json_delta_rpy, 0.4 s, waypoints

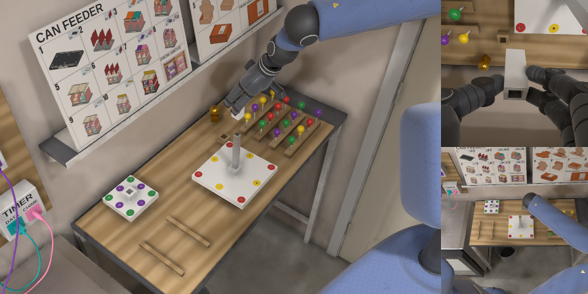R 780 -40 268, 42 21 -88, -46 89 -1, 22, tips 0 -22 175, 15 23 177, -15 22 177. Base. Camera -127 400 1091, 65 -27 -71, -38 -93 1

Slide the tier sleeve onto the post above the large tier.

{"arm": {"position": {"x": -94.1, "y": 42.4, "z": 47.4}, "rotation": {"roll": -0.3, "pitch": 0.9, "yaw": 2.6}, "grip": 0.04, "thumb": {"thumb_x": 0.0, "thumb_y": 24.4, "thumb_z": -11.1}, "index": {"index_x": 0.0, "index_y": -20.9, "index_z": -7.9}, "middle": {"middle_x": 0.0, "middle_y": -20.9, "middle_z": -7.9}}}
